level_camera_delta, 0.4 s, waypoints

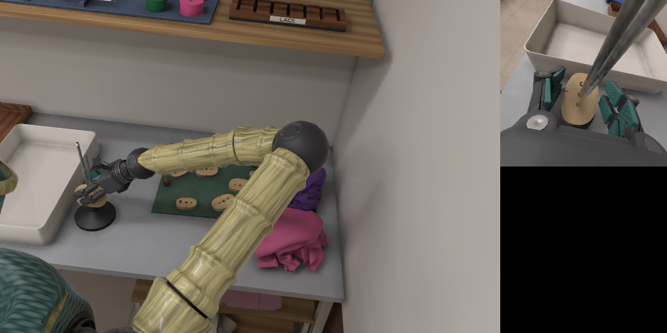R -411 936 892, -78 61 13, 18 1 98, 70. Base. Camera 1058, 5 67 74, 100 -8 0

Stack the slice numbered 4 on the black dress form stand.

R504498498500500499500 B500500500
